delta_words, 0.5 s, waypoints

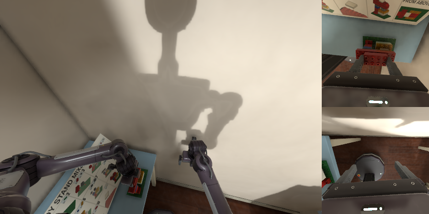R 177 724 267, 0 100 0, 99 0 -10, 110. L -155 724 193, 0 100 0, 17 0 98, 62. Base. Camera 872, 0 68 73, 100 0 0

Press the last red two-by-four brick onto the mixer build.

R right 0 tipaway 0 L right 2 down 16 away 1 close 12 B500500500
